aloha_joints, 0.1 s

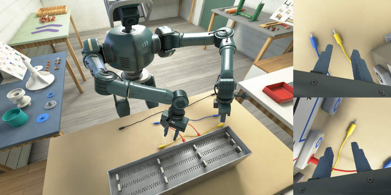R joints 98 -5 -105 61 -89 85 -66, 542 34 91, 18 -18 -97, -74 -67 -1, 36. L joints 111 48 -123 90 -91 74 -88, 539 333 94, 17 20 -97, 78 -62 1, 36. Torso joints 388. Base. Camera 814 -159 696, -66 20 -73, 33 94 -3
[1.941, 0.834, -2.138, 1.575, -1.588, 1.285, -1.533, 0.33, 1.708, -0.082, -1.841, 1.070, -1.559, 1.484, -1.158, 0.32, 0.388, 0.000, 0.000, 0.000]

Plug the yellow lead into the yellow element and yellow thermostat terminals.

[1.918, 0.798, -2.140, 1.518, -1.570, 1.327, -1.351, 0.33, 1.706, -0.058, -1.848, 1.093, -1.549, 1.508, -0.932, 0.32, 0.388, 0.000, 0.000, 0.000]
